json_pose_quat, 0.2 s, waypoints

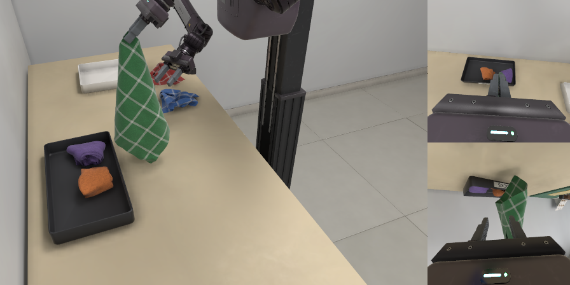R 351 -49 203, 75 56 -35, -60 80 0, 45. L 475 110 433, 74 0 -67, 1 -100 0, 2. Base. Camera 620 1109 803, -30 -75 -60, -93 37 0
{"right": {"position": [0.351, -0.049, 0.203], "rotation": [0.539, -0.260, 0.781, 0.178], "gripper": 0.045}, "left": {"position": [0.475, 0.110, 0.433], "rotation": [0.000, -0.915, -0.005, -0.404], "gripper": 0.002}, "base": [0.000, 0.000, 0.000]}

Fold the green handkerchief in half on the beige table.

{"left": {"gripper": 0.003}}
